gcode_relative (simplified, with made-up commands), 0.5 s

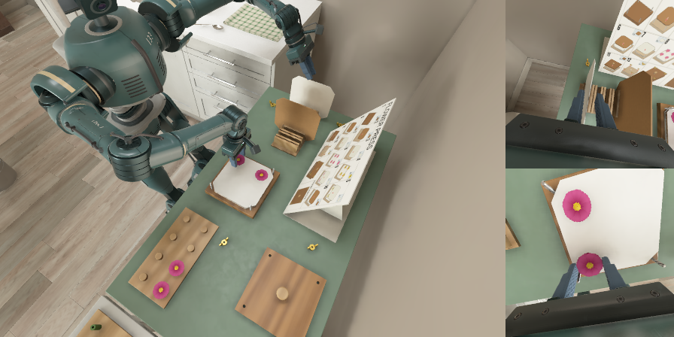R 451 -21 914, -1 0 -100, -5 -100 0, 45. L 561 353 1050, 57 -4 -82, -6 -100 0, 21. Base. Camera 739 -449 1680, -25 46 -85, 89 46 -1

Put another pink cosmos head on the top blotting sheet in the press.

T1 G91 G1 X0.5 Y0.3 Z-14.0 A-0.1 B-0.2 C0.4 S41.2
